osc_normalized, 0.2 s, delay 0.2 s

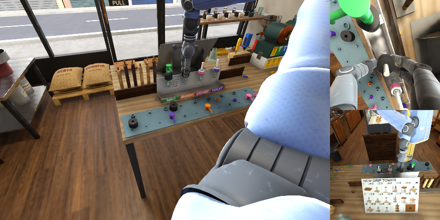R 607 -723 961, 4 -2 -100, 67 -74 4, 36, tips 0 -30 176, 15 28 178, -15 30 178. Base. Camera 114 -67 1373, 54 -52 -66, -70 -71 0

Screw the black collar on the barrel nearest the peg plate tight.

[0.000, 0.000, 0.000, 0.000, 0.000, 0.000, 0.43, 0.000, -0.020, 0.001, 0.000, 0.020, -0.003, 0.000, 0.026, 0.000, 0.000, 0.000, 0.000]
